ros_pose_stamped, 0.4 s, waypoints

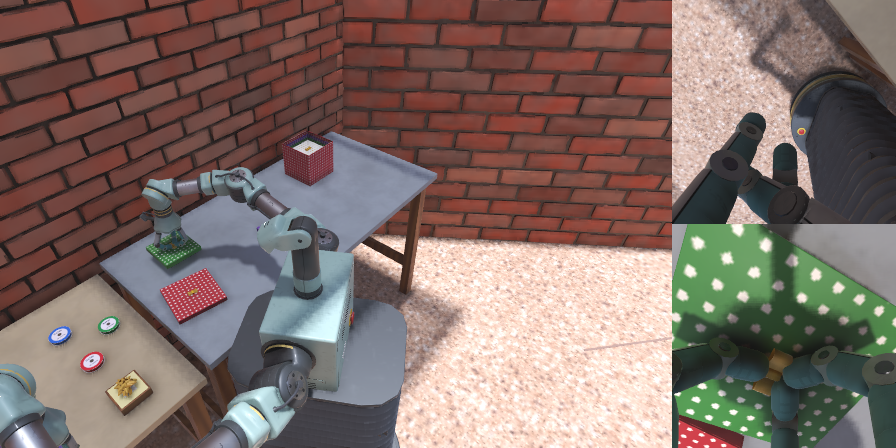R 620 -367 872, 0 0 -100, -56 -83 0, 8, tips 0 -19 132, 7 4 133, -7 5 133. L 405 425 1082, 0 0 -100, 69 -72 0, 32, tips 0 -34 130, 16 -14 157, -15 -7 155. Base. Camera -158 668 1936, 14 -75 -64, -99 -17 -1
right_pose: {position: {x: 0.6199, y: -0.3667, z: 0.8721}, orientation: {x: -0.957, y: 0.290, z: 0.001, w: 0.000}}
right_gripper: {position: 0.0079}
right_thumb: {thumb_x: 0.0000, thumb_y: -0.0193, thumb_z: 0.1322}
right_index: {index_x: 0.0067, index_y: 0.0045, index_z: 0.1326}
right_middle: {middle_x: -0.0069, middle_y: 0.0048, middle_z: 0.1325}
left_pose: {position: {x: 0.4054, y: 0.4254, z: 1.0824}, orientation: {x: 0.927, y: 0.375, z: -0.003, w: 0.001}}
left_gripper: {position: 0.0319}
left_thumb: {thumb_x: 0.0000, thumb_y: -0.0336, thumb_z: 0.1300}
left_index: {index_x: 0.0164, index_y: -0.0144, index_z: 0.1566}
left_middle: {middle_x: -0.0147, middle_y: -0.0074, middle_z: 0.1554}
base: {forward: 0.0000, left: 0.0000, turn_left: 0.000}

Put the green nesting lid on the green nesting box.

right_pose: {position: {x: 0.6164, y: -0.3711, z: 0.8731}, orientation: {x: -0.957, y: 0.290, z: -0.001, w: 0.003}}
right_gripper: {position: 0.0000}
right_thumb: {thumb_x: 0.0000, thumb_y: -0.0130, thumb_z: 0.1291}
right_index: {index_x: -0.0016, index_y: -0.0007, index_z: 0.1260}
right_middle: {middle_x: 0.0015, middle_y: -0.0005, middle_z: 0.1260}
left_pose: {position: {x: 0.4009, y: 0.4205, z: 1.0862}, orientation: {x: 0.927, y: 0.375, z: 0.000, w: -0.001}}
left_gripper: {position: 0.0324}
left_thumb: {thumb_x: 0.0000, thumb_y: -0.0333, thumb_z: 0.1301}
left_index: {index_x: 0.0165, index_y: -0.0144, index_z: 0.1568}
left_middle: {middle_x: -0.0150, middle_y: -0.0078, middle_z: 0.1553}
base: {forward: -0.0444, left: -0.0668, turn_left: -0.002}
